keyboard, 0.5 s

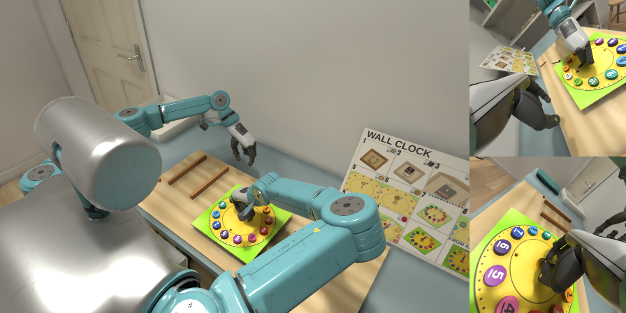R -6 750 636, 0 100 0, -53 0 85, 2, tips 17 34 106, 18 58 108, 6 45 63. L 4 676 822, 0 100 0, -82 0 57, 19, tips 15 -23 124, 15 -71 125, 6 -43 74. Base. Camera 801, -3 62 78, 100 4 0

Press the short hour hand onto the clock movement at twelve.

R> a3 r1 x2
